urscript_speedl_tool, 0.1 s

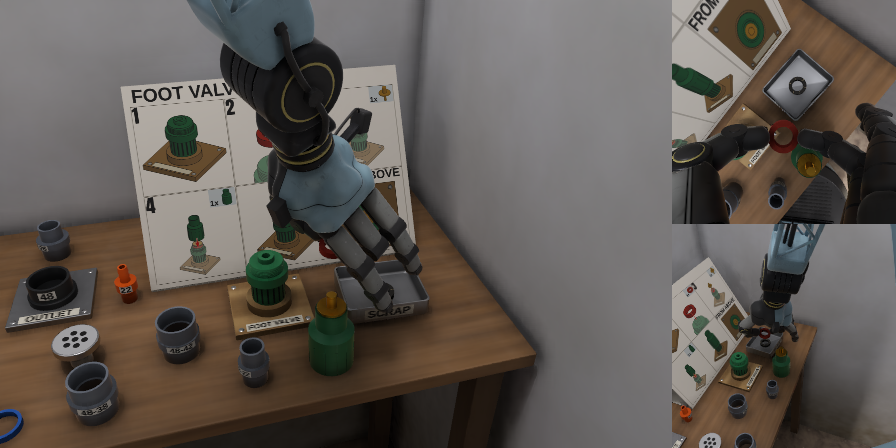R 1 413 580, 17 92 36, 77 10 -63, 31, tips 0 -28 157, 30 95 176, 0 26 160, -30 94 176. Camera 548, 0 55 84, 100 0 0

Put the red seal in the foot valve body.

speedl(in_tool([-0.091, -0.202, -0.007, 0.19, -0.30, -1.29]), a=5)
rq_move(228)
set_thumb([0.000, 0.000, 0.000])
set_index([0.000, 0.000, 0.000])
set_middle([0.000, 0.000, 0.000])
set_ring([0.000, 0.000, 0.000])
